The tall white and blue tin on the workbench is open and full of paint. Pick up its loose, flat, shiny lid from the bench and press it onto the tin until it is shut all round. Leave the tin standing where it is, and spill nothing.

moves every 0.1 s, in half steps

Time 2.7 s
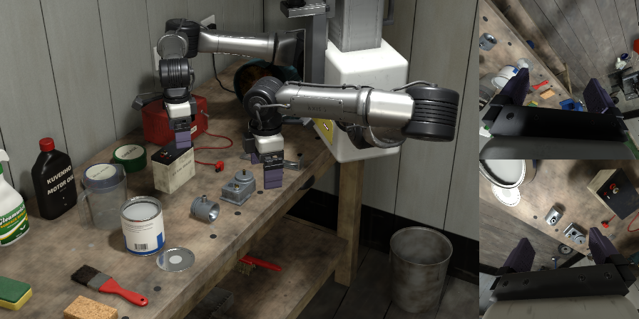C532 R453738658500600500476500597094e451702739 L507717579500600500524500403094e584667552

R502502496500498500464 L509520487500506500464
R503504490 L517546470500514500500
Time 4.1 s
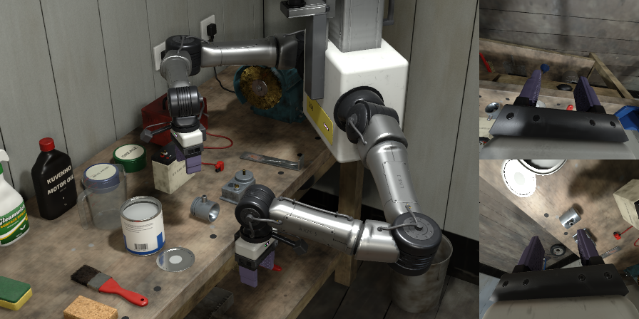C532 R459750640500600500457500590058e453709722 L499769556500600500441500419058e577738539

R516552462500484500500 L389554535500562500500e386568523
R514552462500486500500 L386544542498562502500e384546528
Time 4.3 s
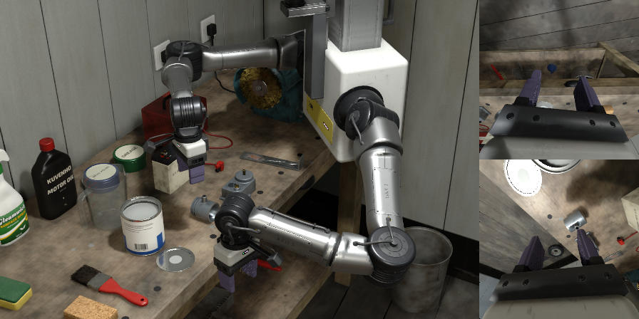C532 R461755636500600500451500587058e454712717 L487775560501600501425501434058e565746542

R514556464500486500500 L385536550498562502500e383538534
R512558468500486500500 L388530557500562500500e385520536
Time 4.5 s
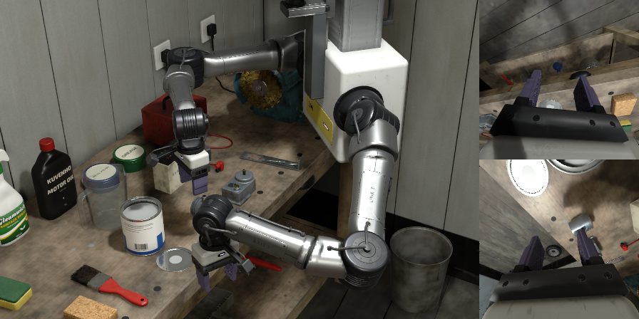C532 R462761632501600500447500585058e455715714 L475779565500600500412500453058e552750545

R510564469500484500500 L391526563500564500500e388514543
R506568467498484502500 L393526567500566502500e393514551
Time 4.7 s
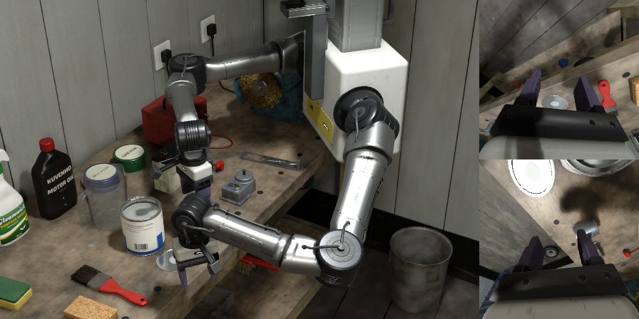C532 R463768629501600501442500582058e456719710 L463782571501600500403501474058e540751549

R504574469498484500500 L404530572500568502500
R503582471500484500500 L418532572500568502500
